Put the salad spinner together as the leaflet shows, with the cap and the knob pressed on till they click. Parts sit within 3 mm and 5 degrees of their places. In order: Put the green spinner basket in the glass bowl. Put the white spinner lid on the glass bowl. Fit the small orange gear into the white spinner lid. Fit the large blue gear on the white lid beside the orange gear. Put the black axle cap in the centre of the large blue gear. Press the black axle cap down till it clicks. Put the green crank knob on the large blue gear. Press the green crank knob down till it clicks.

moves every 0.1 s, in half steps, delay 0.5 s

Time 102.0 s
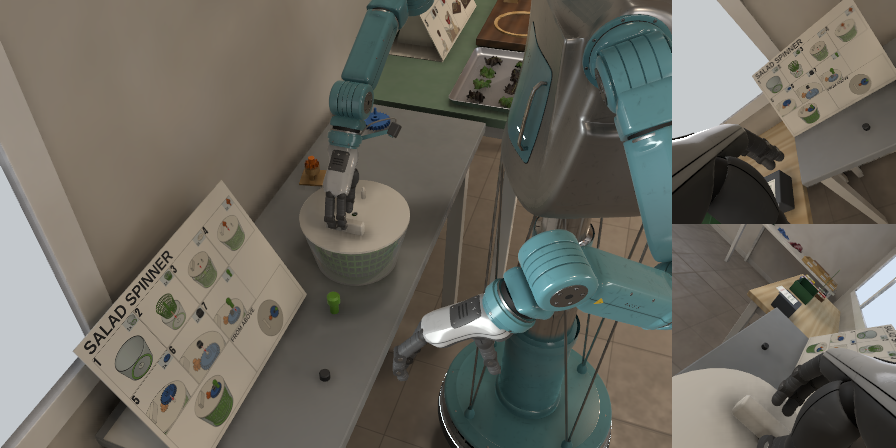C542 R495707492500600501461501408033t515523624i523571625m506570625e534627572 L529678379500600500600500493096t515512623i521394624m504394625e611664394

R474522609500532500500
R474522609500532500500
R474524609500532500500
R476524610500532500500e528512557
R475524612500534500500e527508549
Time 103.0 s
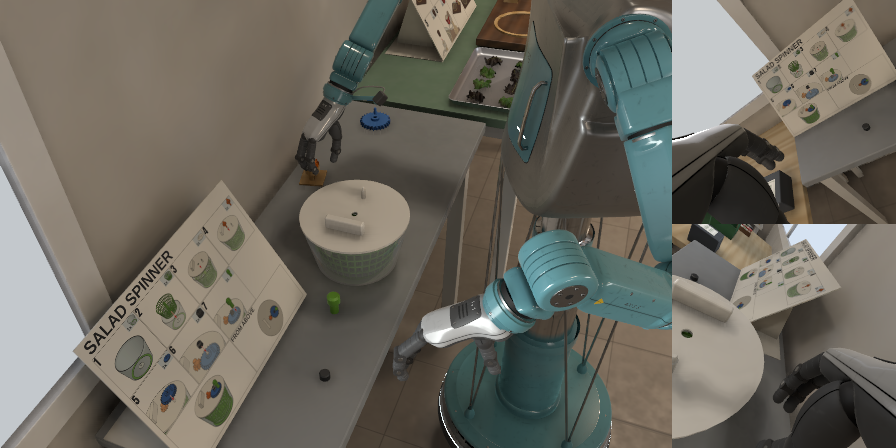C542 R484709540499600500419499441040t515519625i523574625m506575625e542628606 L529678379500600500600500493096t515512623i521394624m504394625e611664394

R483538555502524501500
R491538529500516500500
R494524511
hold
R500500500
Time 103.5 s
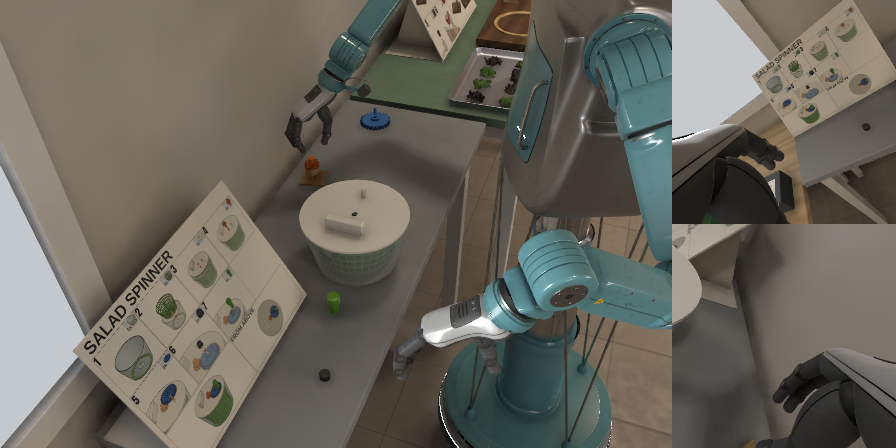C542 R478716567500600499405500468040t515519625i523574625m506575625e549632616 L529678379500600500600500493096t515512623i521394624m504394625e611664394

hold
hold
R502516501e495502493
R503530504503500499500t500504500i500497500m500497500e495512488
R503536504t500509500i500492500m500492500e496520486
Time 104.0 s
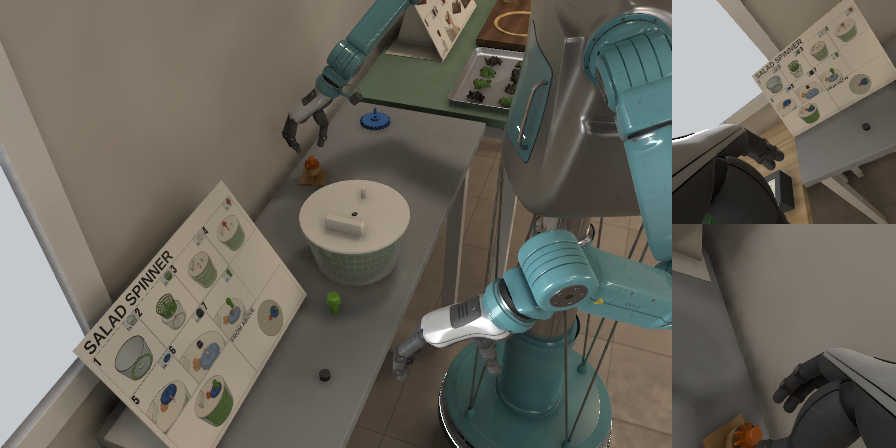C542 R475723575500600499402500480040t515519625i523574625m506575625e551637615 L529678379500600500600500493096t515512623i521394624m504394625e611664394

R502534501t500513500i500488500m500488500
R502532501t500511500i500489500m500488500
R500526500t500504499i500498499m500498499
R501516498t500500499i500498500m500498500
R500506500t500500499i500499500m500499500
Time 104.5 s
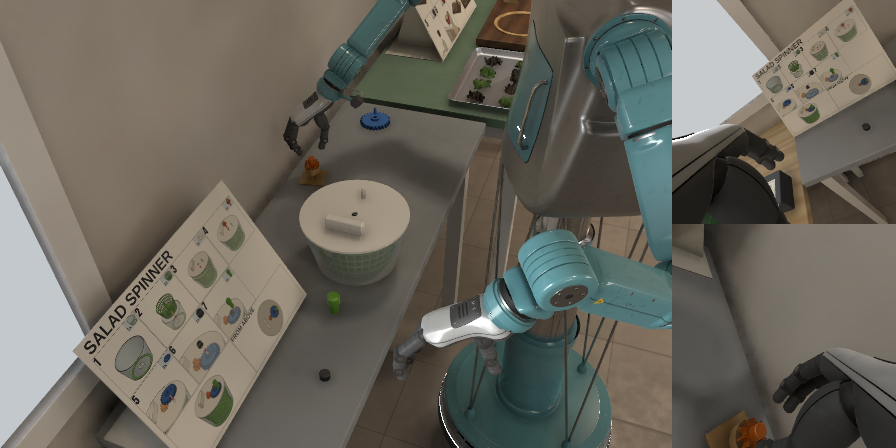C542 R476726576500600500402500480039t515520625i523574625m506574625e550638614 L529678379500600500600500493096t515512623i521394624m504394625e611664394

Rt500506499i500496499m500496499
Rt501512497i499494498m500494498
Rt501513496i499493498m500494498
R500498500
R500490500t501508498i499495499
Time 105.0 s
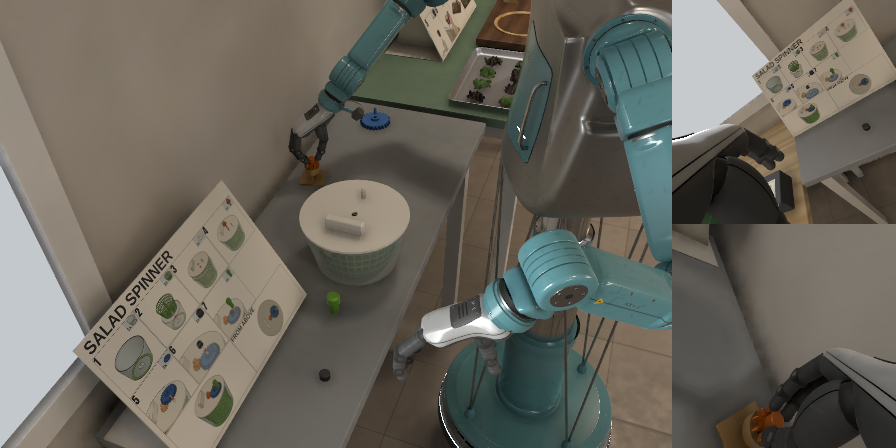C542 R476733576500600501402500480016t515532624i523563625m506563625e550642611 L529678379500600500600500493096t515512623i521394624m504394625e611664394

R500476500
R498464499t501508498
R498460499t501509497
R500466500
R500474500
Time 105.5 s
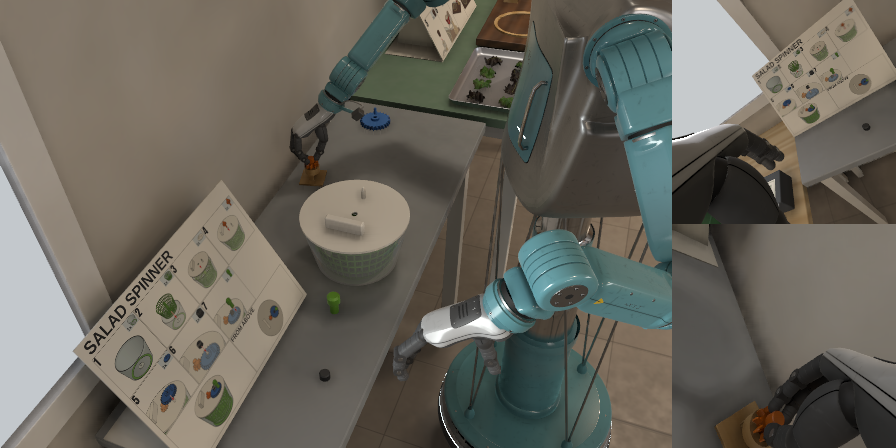C542 R476733576500600501402500480008t515536623i524560625m506559624e550642611 L529678379500600500600500493096t515512623i521394624m504394625e611664394

R501486498
R500494500
hold
hold
R501482494500502500500
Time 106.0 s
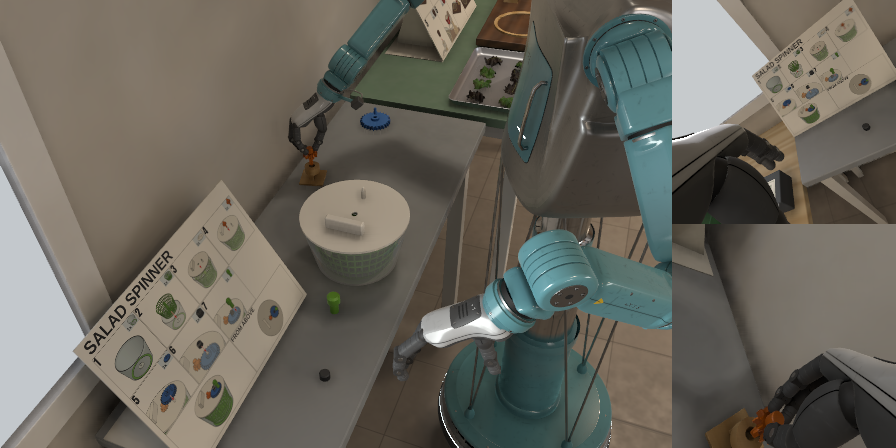C542 R476725576500600501402500480008t515536623i523560625m506559624e550638615 L529678379500600500600500493096t515512623i521394624m504394625e611664394

R504464484500504500500e500478509
R513450459498508499500e497474505
R522446435498510499500e494480499
R528446417500510500500e488488489
R532452410500510500500t500510497i499494498m500494498e480492478
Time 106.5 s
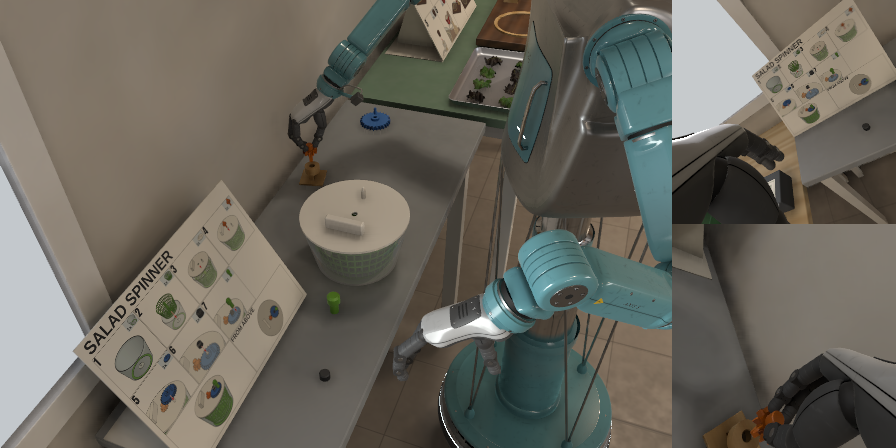C542 R476723576500600501402500481008t515536623i523560625m506559624e551637616 L529678379500600500600500493096t515512623i521394624m504394625e611664394

R531456407500510500500t500511497i499493498e476492469
R531458407500510500500e472492459
R532458406498510499500e471492454
R532458406498510499500t501509497i500495499m500495498
R533464407500510500500t501511496i499495498
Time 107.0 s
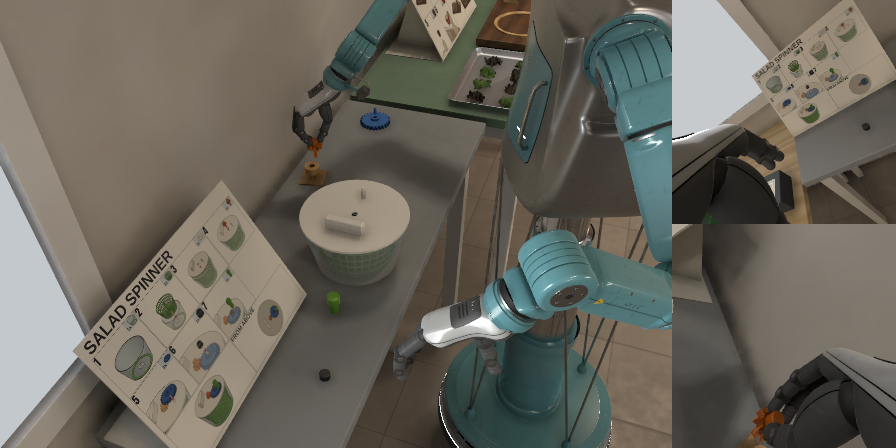C542 R481710561500600500401500488008t515536623i523560625m506559624e549632616 L529678379500600500600500493096t515512623i521394624m504394625e611664394

R533472404500510500500m499494497
R534486402500510500500t501507498i499497499m499496498e472506418
R535500400498510499500t501508498i499496499m499495498e476510411
R533516404498510499500t501510497i499495499e484520409
R531526412500510500500t501512496i499494498m500494497e492528411
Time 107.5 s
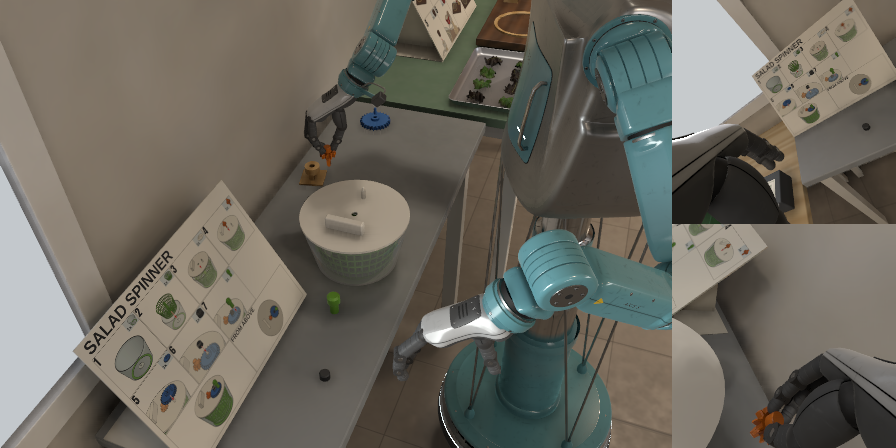C542 R489699537500600499400500497008t514536624i524559625m507558625e542630605 L529678379500600500600500493096t515512623i521394624m504394625e611664394

R523522433
R516516454500504500500t501512496i499493497
R507508479i499493498
Rt501508498i499496499m500496499
hold
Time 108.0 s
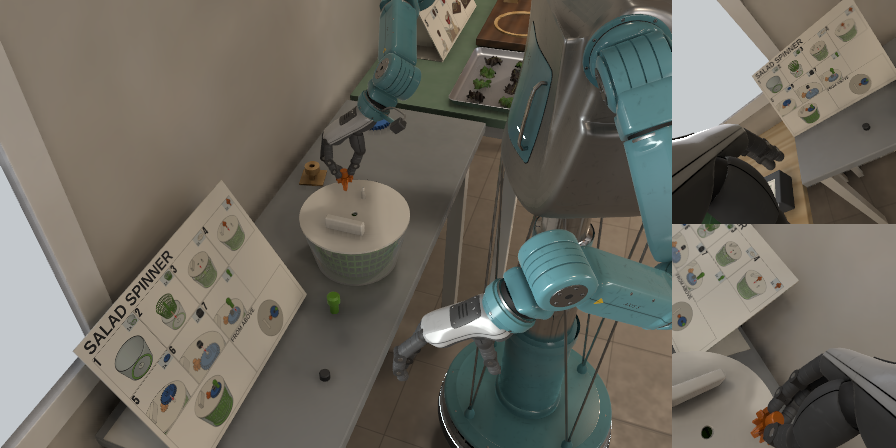C542 R497698512500600499400500507008t515536624i524559625m506558625e536633584 L529678379500600500600500493096t515512623i521394624m504394625e611664394

R500500500
hold
R500504500498504499500
R499512502496514498500
R501520503496516498500
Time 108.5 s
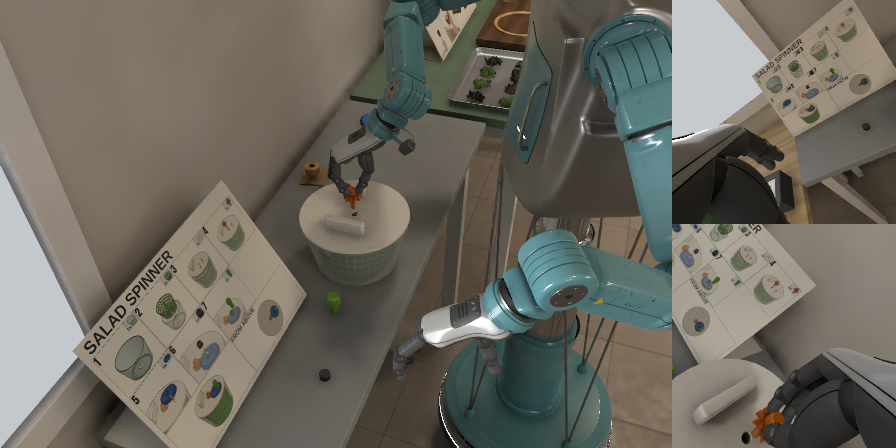C542 R500701504500600499400500509008t515536624i524559625m506558625e536637573 L529678379500600500600500493096t515512623i521394624m504394625e611664394

R501526503498510499500
R500528500
R500528500
R501528498
R500526500
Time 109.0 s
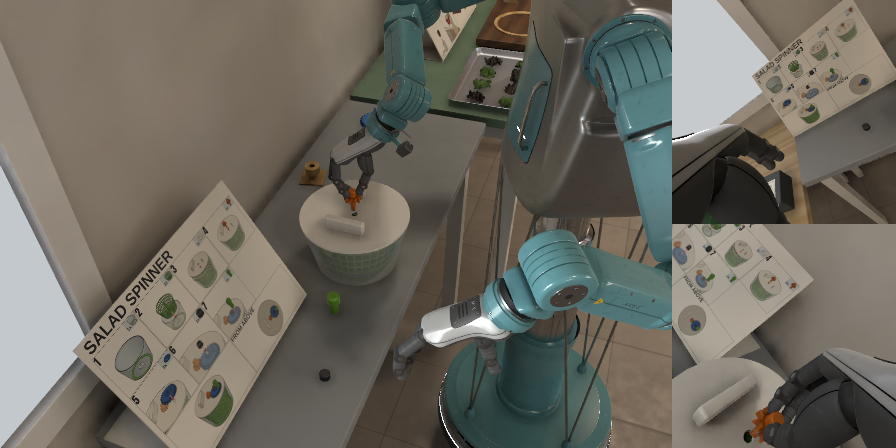C542 R500703504501600497401501515008t515536624i524559625m506558625e536638573 L529678379500600500600500493096t515512623i521394624m504394625e611664394

R500520500e503504495
hold
hold
Rt501510497m500495498
Rt501512496i499494498m500494497
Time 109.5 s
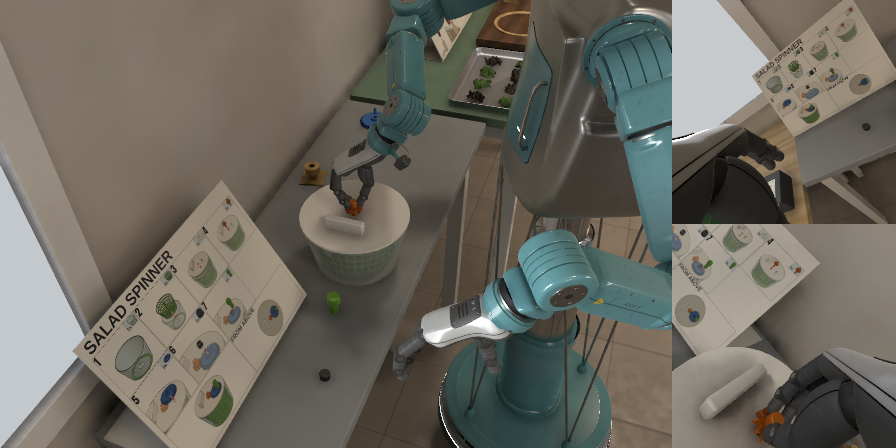C542 R500710504501600497402501518008t515536624i524559625m506558625e538642571 L529678379500600500600500493096t515512623i521394624m504394625e611664394

Rt501509497i500496499m500496498
Rt500503499i500499499m500499499
R499500502t500499500i500501500m500501500
Rt500499500i499502500m500502500
Rt500498500i500502500m500502500
Rt500498500i500503500m500503500
Rt500494500i500506500m500506500
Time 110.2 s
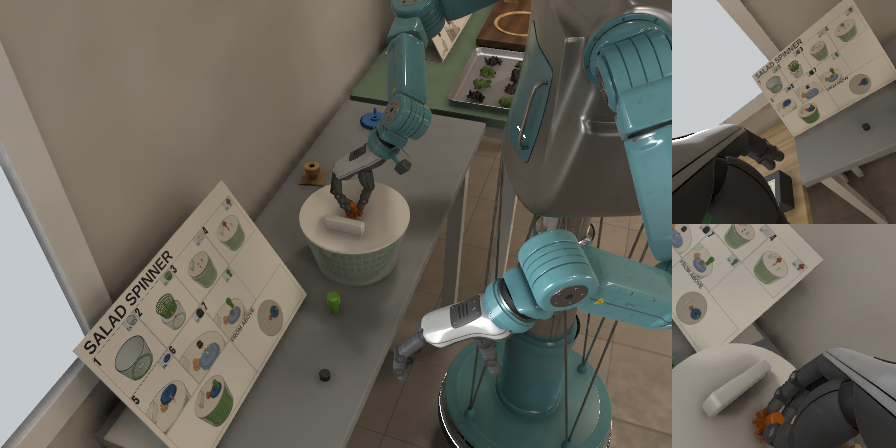C542 R500711504501600497402501518008t515535624i524559625m506558625e538643571 L529678379500600500600500493096t515512623i521394624m504394625e611664394

Rt500493500i500507500m500508500
Rm500506501
R500492500502500501500t501497500
R501482498
R499472497504500502500
R501466503504500502500t500497500i500502500m500503500
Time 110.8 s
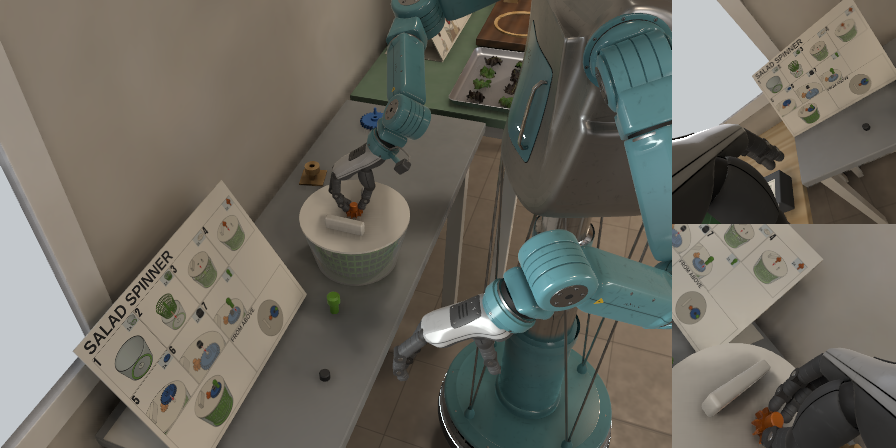C542 R500712504501600497402501518017t514531624i524563625m506562625e538643571 L529678379500600500600500493096t515512623i521394624m504394625e611664394

R504462530504502502500t500492500i500508500m500508500
R508466564502504501500t500487500i500513500m500513500e494476561
R510488593500504500500t500483500i500516500m500516500e503484586
R513514608501504498500t500482500i500517500m500517500e514494599
R513528612501504498500t500482500i500517500m500517500e524502600
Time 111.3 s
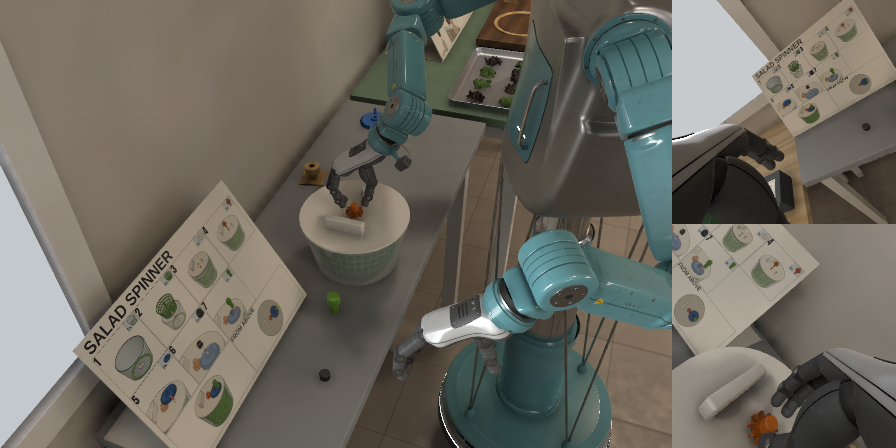C542 R500708504500600498402500518027t515526624i524568625m506568626e537641571 L529678379500600500600500493096t515512623i521394624m504394625e611664394

R515530613501504498500t500482499i500517499m500518499e532502600
R515530613t500487499e538500596
R515532613500504500500i500506500m500507500e544498593
R515530613500504500500i500503500e549496589
R513530612500504500500m500501500e554492585
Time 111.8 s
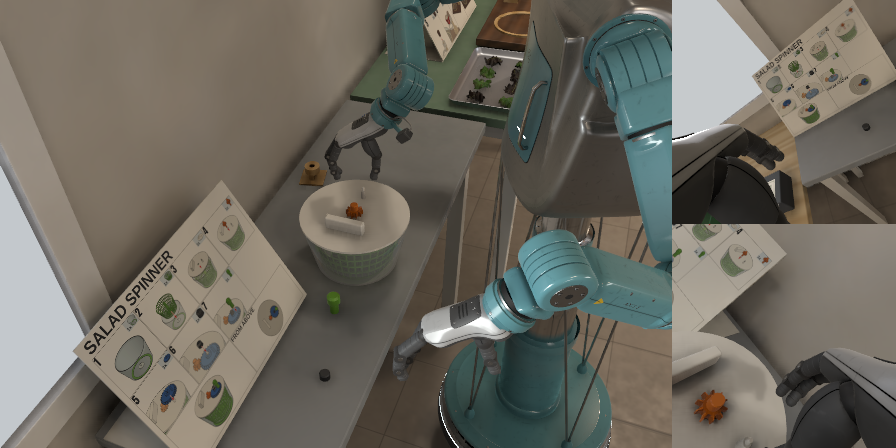C542 R502704521499600500402499521064t515508624i524587625m506587626e538637587 L529677379500600500600500493096t515512623i521394624m504394625e611664394

R513530612500504500500e558492578
R513530612500504500500e562490573
R514530615e564490565
R514530615501504498500e566488559
R515530613e565488552
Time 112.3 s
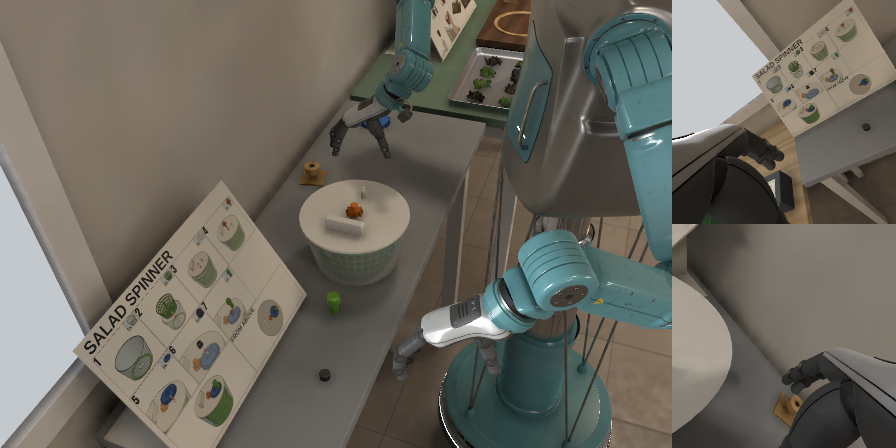C542 R506711551499600499403499524096t515489623i524605625m506605625e548637612 L529678379500600500600500493096t515512623i521394624m504394625e611664394

R515530613500504500500e563488544
R513530612500504500500e559490537
R512530614500504500500e555488533
R514530615500504500500e550494525
R513528612502504501500e546494521
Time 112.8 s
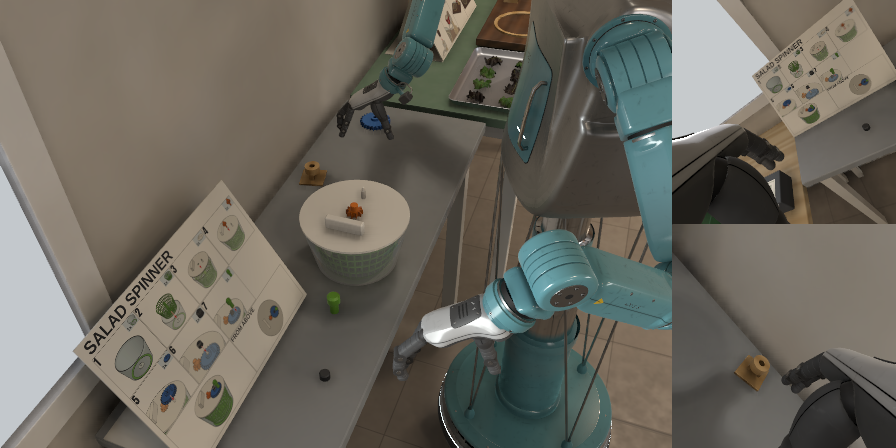C542 R510719580500600500404500526096t515489623i524604625m506605625e564634630 L529677379500600500600500493096t515512623i521394624m504394625e611664394

R514528611502504501500e535494515
R513528605500504500500
R511522584
R507514557500502500500
R502506529
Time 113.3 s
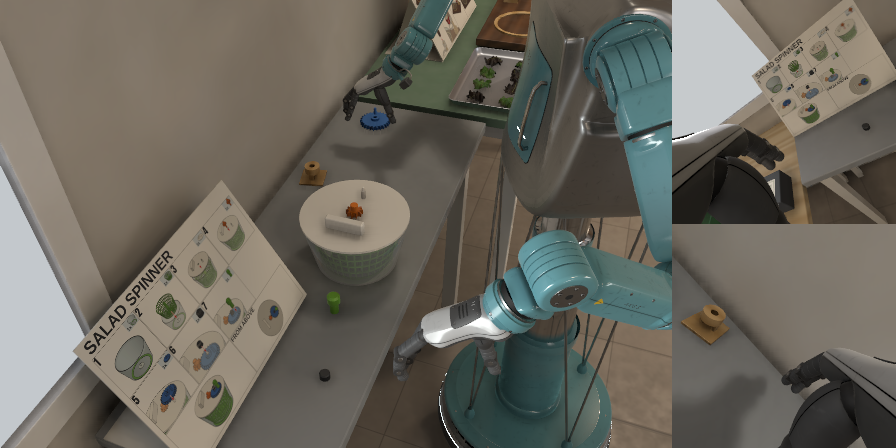C542 R513727610500600499405500530096t515489623i524604625m506605625e579632640 L529678379500600500600500493096t515512623i521394624m504394625e611664394

hold
hold
R500500500
hold
R502512501
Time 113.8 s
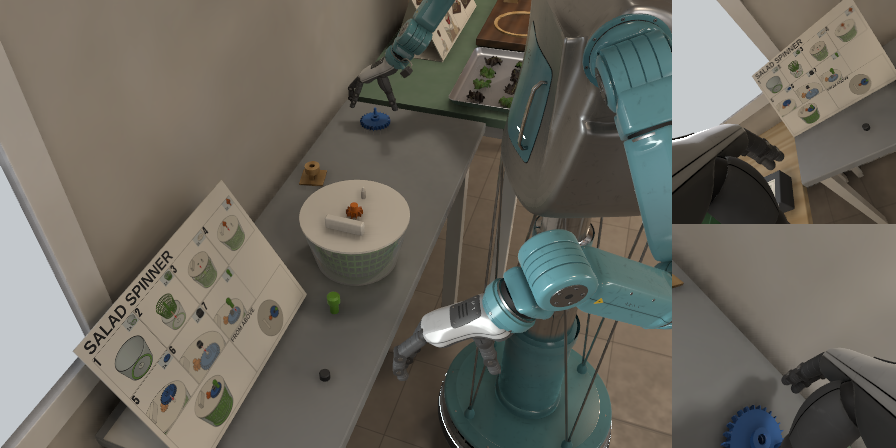C542 R517733633500600499405500532096t515489623i524604625m506605625e586631642 L529678379500600500600500493096t515512623i521394624m504394625e611664394

R504530500
R504542500
R504542502
R502538501
R500530500
R500522500t500504501i500495500m500494500
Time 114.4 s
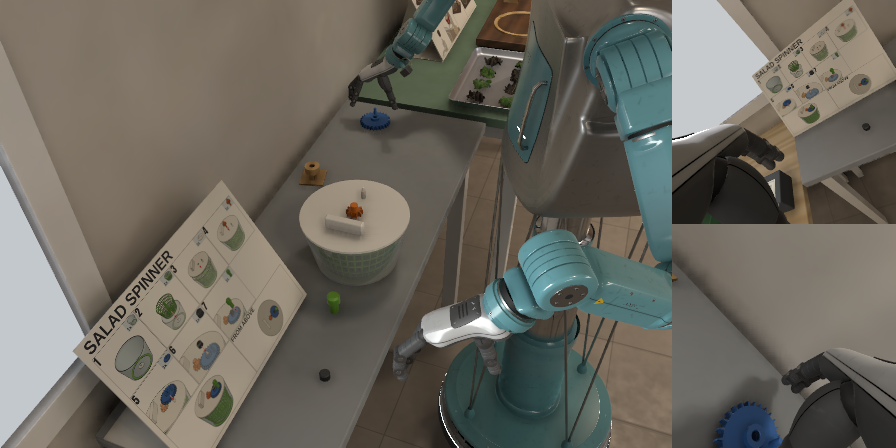C542 R517734635500600500405500532096t515489623i524604625m506605625e586632642 L529678379500600500600500493096t515512623i521394624m504394625e611664394

R500512500t500510501i500489500m500488500
Rt500513501i500490500m500488500
Rt500510500i500494499m500495500
Rt500501500i500503499m500495500
Rt500504501i500499500m500496500
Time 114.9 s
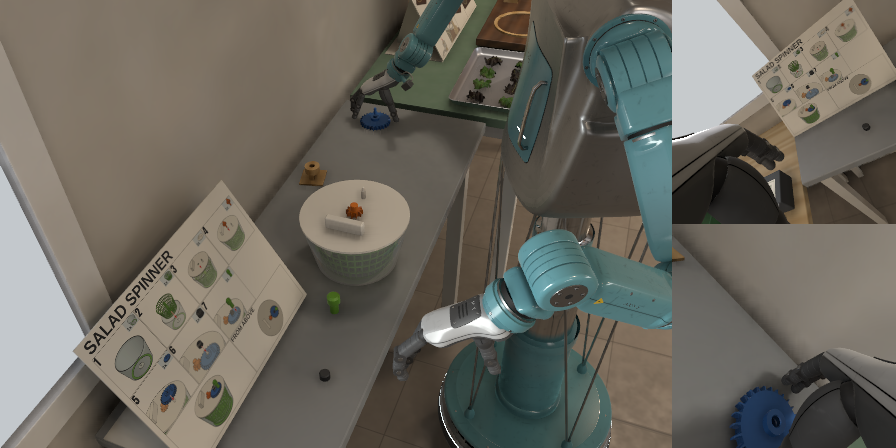C542 R518744635500600500405500532096t515489623i524604625m506605625e583639639 L529678379500600500600500493096t515512623i521394624m504394625e611664394

Rt500512502i500496501m500493500
Rt500520501i499492501m500491500
hold
R500494500m500490499
R500482500i500493500m500489499
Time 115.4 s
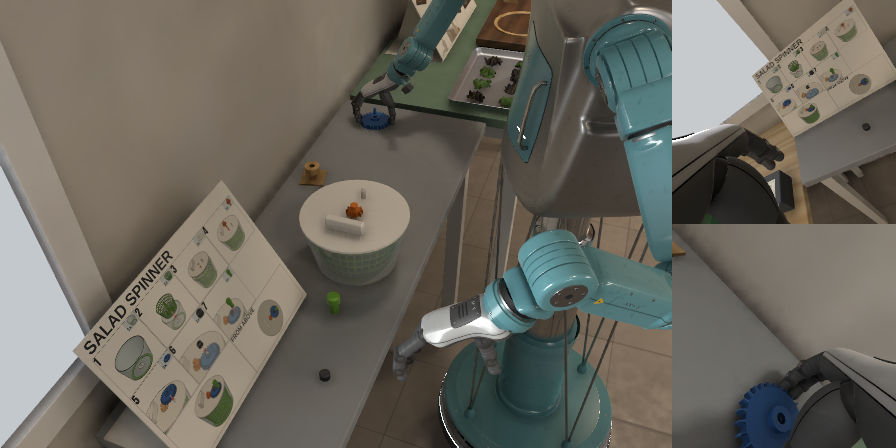C542 R518746635500600500405500532080t515499624i524594626m506594625e583640639 L529678379500600500600500493096t515512623i521394624m504394625e611664394

R500472500
R500470500e504474509
R499476502
hold
hold
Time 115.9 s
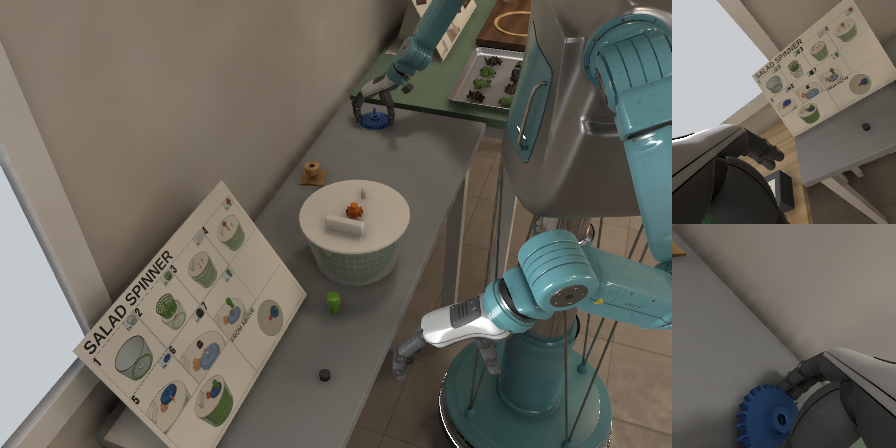C542 R518745635500600500405500532075t515502625i523592626m506593625e583640639 L529678379500600500600500493096t515512623i521394624m504394625e611664394

hold
hold
hold
Li501500500m501500500
Li502500500
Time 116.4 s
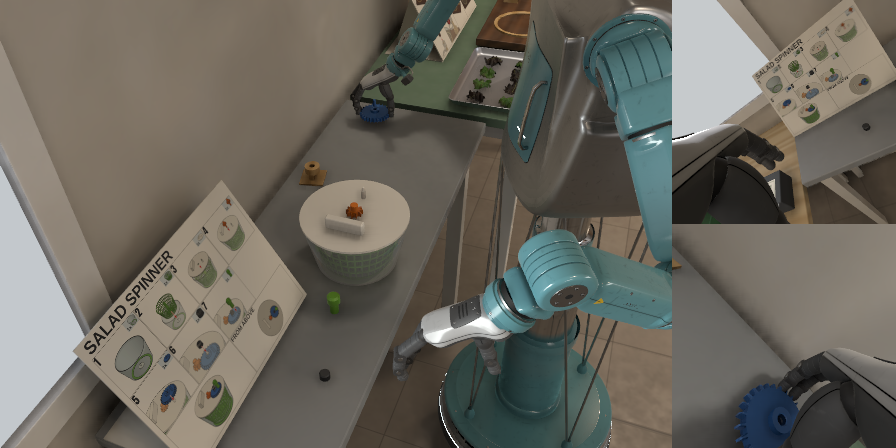C542 R517739635500600500405500532075t515502625i524591626m506593625e584635641 L529678379500600500600500493096t515512623i521394624m504394625e611664394

Li502500500m502500500
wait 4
R498492478 L490514510t500498501i500506501m500503500
R496484454500502500500 L478528524t500492501i500511501m500508500
R492474427500506500500 L462548540t500488501i501514501m500512500
R490468407500510500500 L450562553t500487501i501512500m500512500
R489464396500512500500e467500486 L445570559i500511500m500512500
R489464391500510500500e456502480 L444570560i500511500m500512500
R489464391501510498500 L444572560t500497498i500511500m500512500
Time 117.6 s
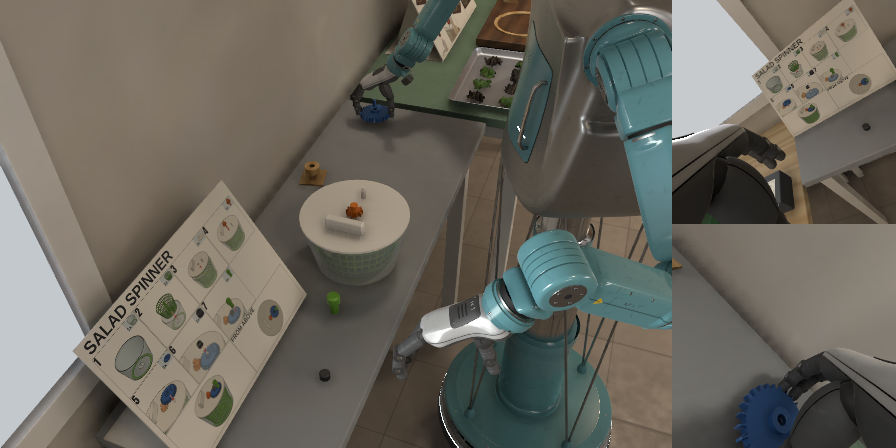C542 R517739634500600500405500532075t515502625i524591626m506593625e584635641 L528678379500600500600500493096t515512623i523396625m506394625e611664394

R489464391501510498500 L443572562t500493499i500505500m500510500
R488462393500510500500 L443570562t500490500i500504500m500505500
R488464393500510500500e438514454 L446570561t500494500i500501500m501500500
R488466393500510500500e433512447 L446572561t500488500i499508499m500507499
R489464391500508500500e433512440 L444572560t500499500i500501500m500502500
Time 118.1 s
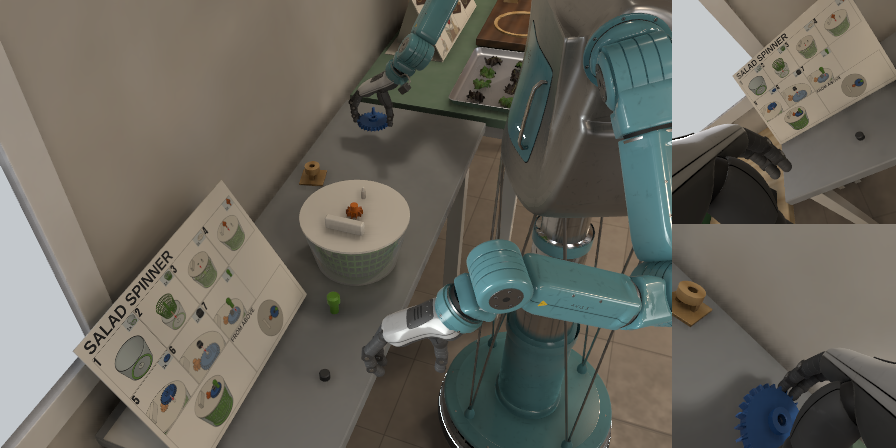C542 R515731610499600500408500540075t515502625i524591626m506593625e578635638 L516694392500600500600500493067t515496625i524417626m506413625e606669398

R488464393500508500500e437516433 L444570560t500499500
R488464393500510500500e439514425 L444570560t499500500
R488464393500510500500e441514417 L446568560500500500500t500498500i500498500
R489462391500510500500e445512413 L449564554
R489464391501510498500e451510407 L461552542
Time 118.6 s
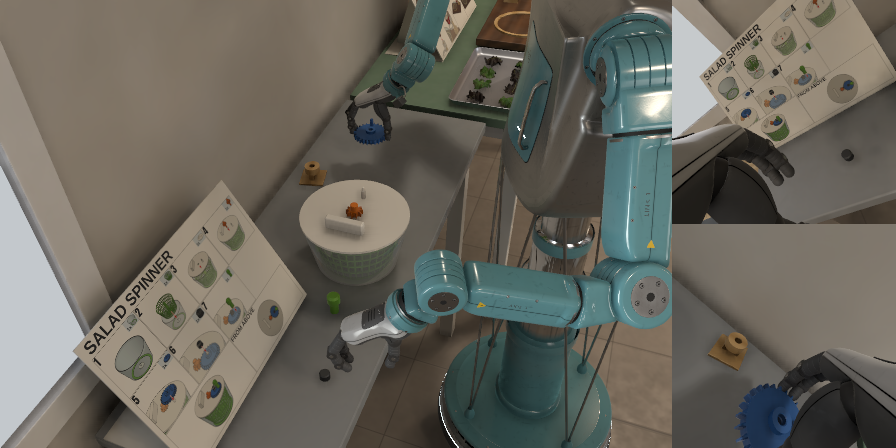C542 R512722582500600500412500548075t515502625i524591626m506593625e563638628 L501712408500600500600500493047t515486625i524425625m507423625e595677407

R489464391499510497500e456506402 L473534528
R489464391500508500500e462502399 L488516514
R488464393499510502500e470500397 L497506505
R488470393500510500500e479500393
R492482399500512500500e488502393
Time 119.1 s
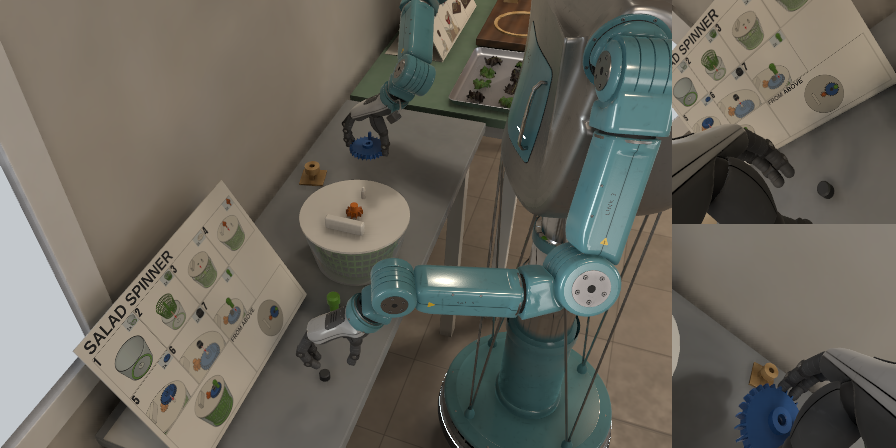C542 R509712554500600500417500555075t515502625i524591626m506593625e548642608 L487730424501600500600499493045t515483625i524424626m506424625e582683420

R494504428500508500500
R495520463499506502500
R497520489
hold
hold
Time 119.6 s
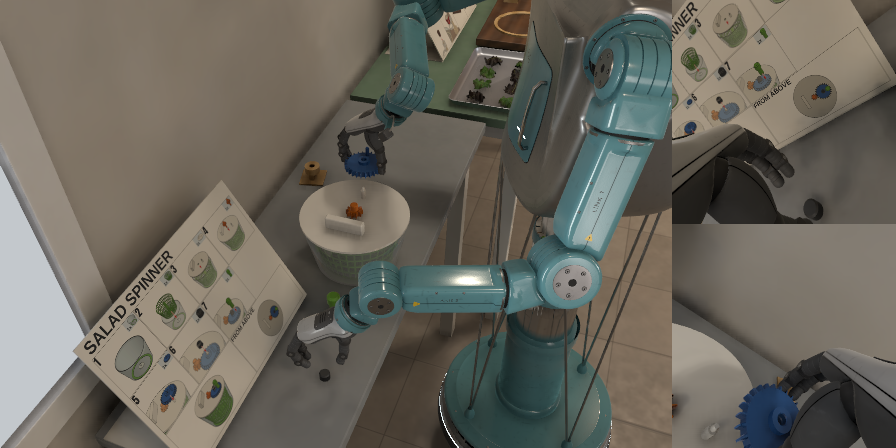C542 R506703526501600500422500563075t515502625i524591626m506593625e539643581 L483735428500600500600500493044t515483625i524423626m506424625e579683424

hold
R500508500498500499500
R500518500
R500522500
R502520501
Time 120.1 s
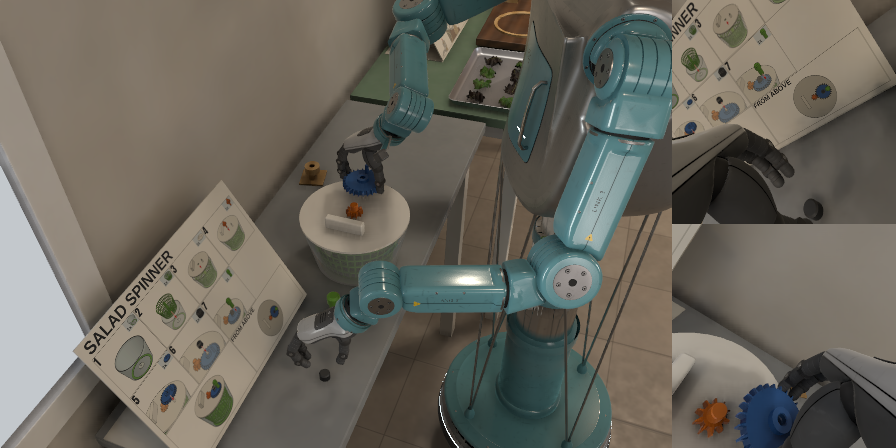C542 R505706516500600500425500567075t515502625i524591626m506593625e539645569 L483735428500600500600500493044t515483625i524423626m506424625e579683424

R502520501
R500522500
R500520500
R500518500t501516500i499494501
hold
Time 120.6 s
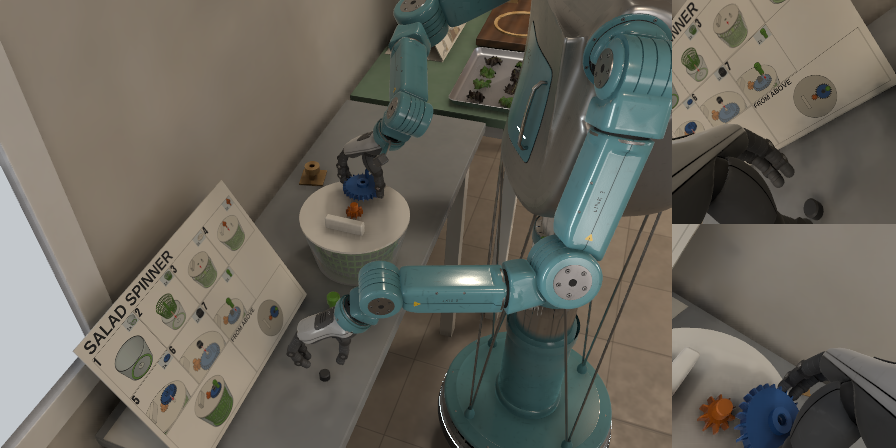C542 R505709516501600499425501567075t515502625i524591626m506593625e539646569 L483735428500600500600500493044t515483625i524423626m506424625e579683424

hold
hold
Rt501512500i499495500m500492500 L498516499
R500498500t500504500i500498500m500497500 L497532496
Rt500499500i500501500m500501500 L499538497
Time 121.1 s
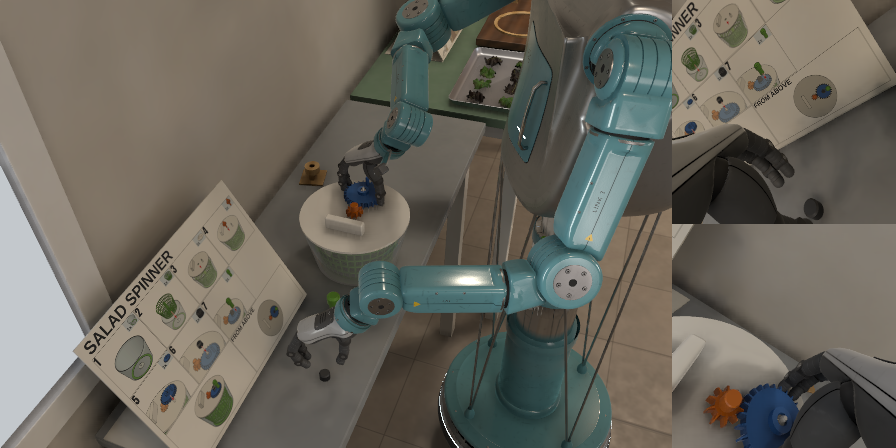C542 R505714516501600500425501567075t515502625i524591626m506593625e541649569 L483735428500600500600500493044t515483625i524423626m506424625e579683424

Ri500502500 L498534499t500497500i500503500m500503500
Rt500499500i500502500m500502500 L500532500t500491500i500509500m500508500
Rt500498500i500503500m500503500 L500526500t500488500i500512500m500512500
Rt500495500i500505500m500507500 L502516501t500488500i500513500m500512500
R500498500t500494500i500505500 Lt500488500i500512500m500512500
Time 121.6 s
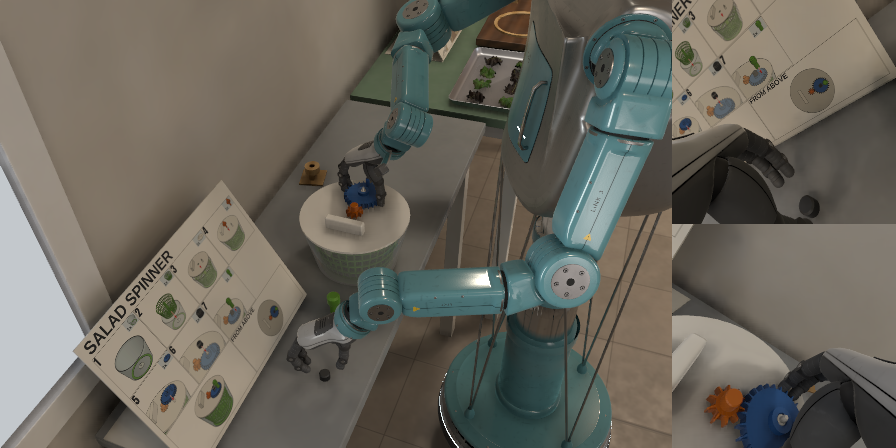C542 R505714516501600499425501567077t516501625i524591626m506593625e541649569 L483739427500600500600500493044t515483625i524423626m506424625e578683424

R500488500i500504500 Lt500498499i500502499m500501499
R500474500i500503500m500501500 Lt501492497i499504498m500503498
R500456500t500499500e488476505 Lt501486495i499506497m500505497
R501444503502498501500e485468510 Lt501485496i499508498m500507498
R503442520502490501500 Lt501487496
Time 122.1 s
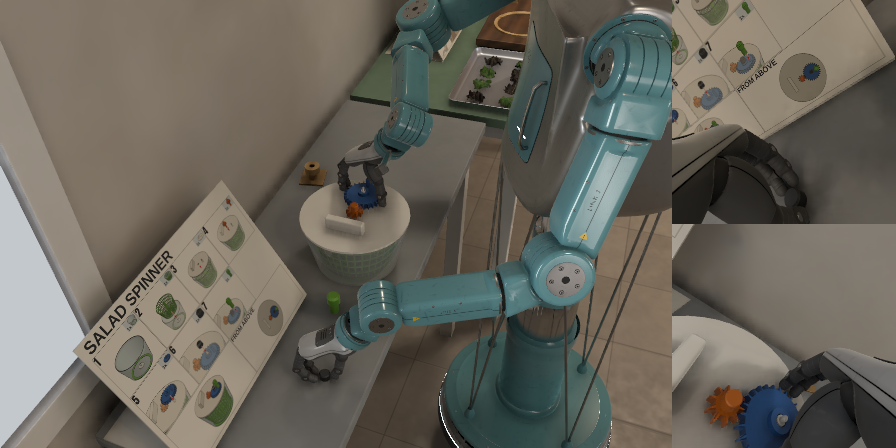C542 R505714516501600499425501567087t516496625i524597626m506599625e541649569 L483745427500600500600500493019t515470625i524437626m506437626e577683426

R508448543500482500500
R512462573501474498500 Lm499506497
R517478594501468498500
R520490605500468500500e525470628
R523496607500470500500e537468628
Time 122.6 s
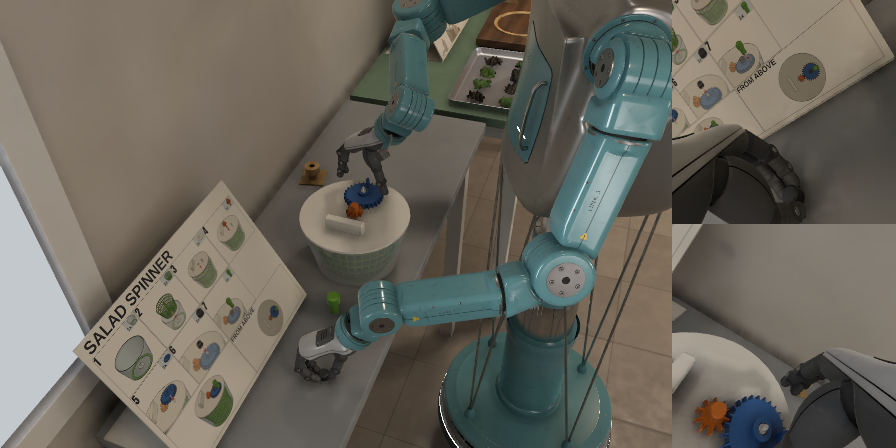C542 R506704517500600500424500565094t515493624i524601626m506601625e539645570 L483745427500600500600500493012t515466624i524439625m507440625e577683426

R522496608501472498500e549468626
R522496608501472498500e565470623
R520494609500472500500e580466620
R521496607500470500500e594466611 L500498500
R520496605500468500500e606466602 L498488499
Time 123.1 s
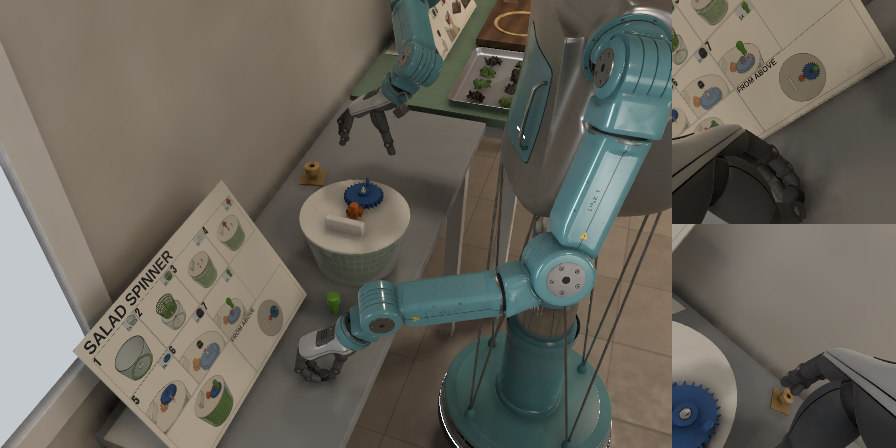C542 R510697538500600500411500545094t515492624i524601626m506601625e540638595 L483745427500600500600500493012t515466624i524439625m506440624e577683426

R519496597500468500500e608468582 L498476499
R515496577500480500500 L500470500
R510498551501492498500 L500472500
R504500525501498498500 L500484500
R500500509
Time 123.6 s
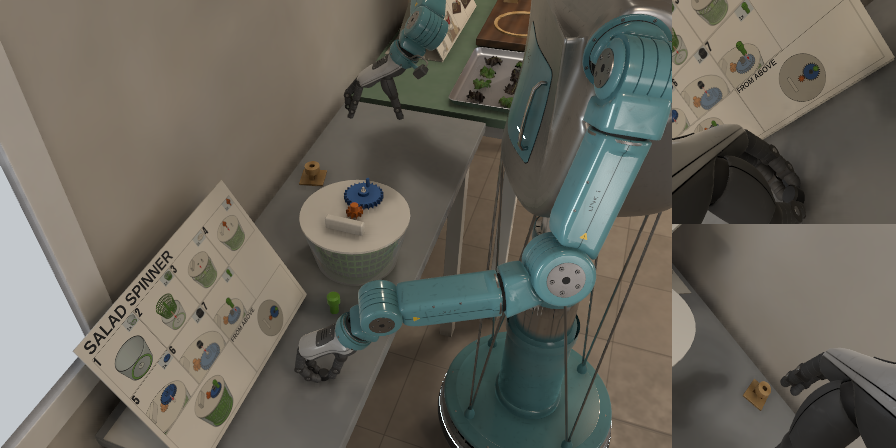C542 R515696566500600500402500519094t515492624i524601626m506601625e558629626 L483745427500600500600500493012t515466624i524439625m506440624e577683426

hold
hold
hold
L498478499t502488496i498508497
L500452500
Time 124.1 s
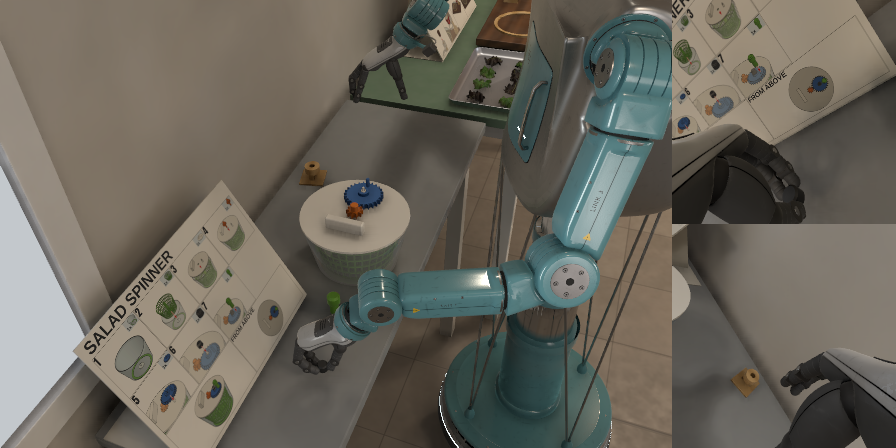C542 R518695580500600500400500506094t515492624i524601626m506601625e577624640 L483739427500600500600500493012t515466624i524439625m506440624e578683425

L502422508
L506404522
L511398543
L514406561
L518420579e491510529
L521432590
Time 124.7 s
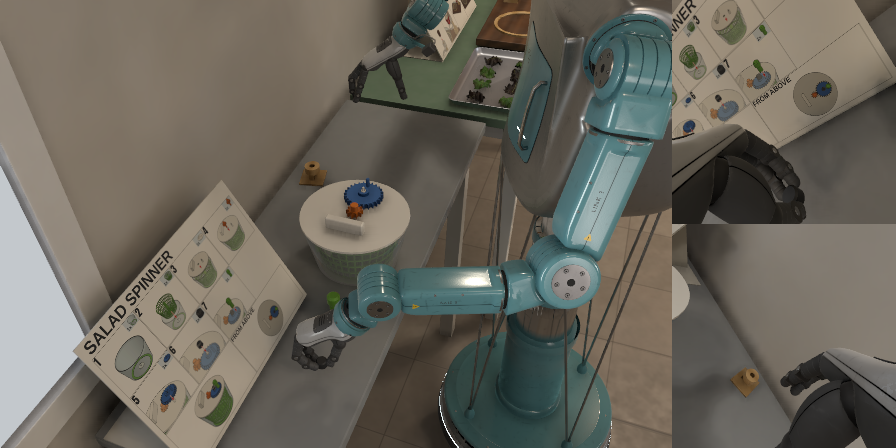C542 R518695580501600500400501507094t515492624i524601626m506601625e577624640 L482735427500600500600500493012t515467624i524440625m506440624e578683423

L525444596
L526454601
L528466607
L529476610
L528484611e484502537
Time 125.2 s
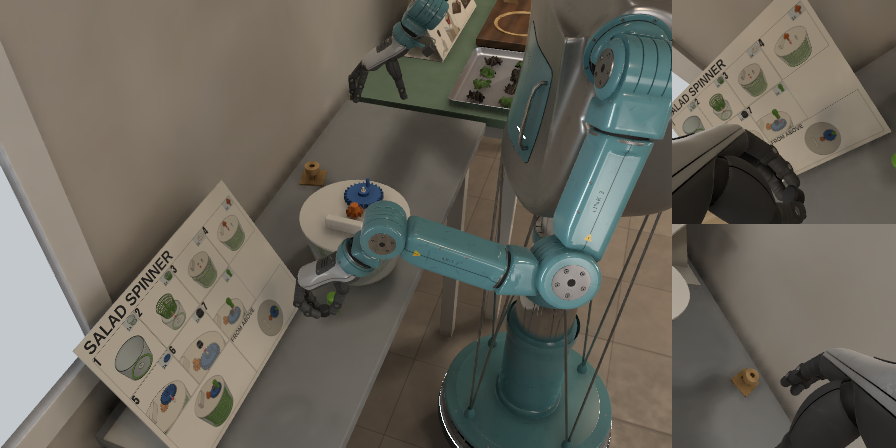C542 R518695580501600500400501507094t515492624i524601626m506601625e577624640 L486711439500600500600500493012t515467624i524440625m506441624e578683425

L527490613e477492517
L528494611e471490516
L528496611e463488521
L528496611e453482522
L528496611e449476527
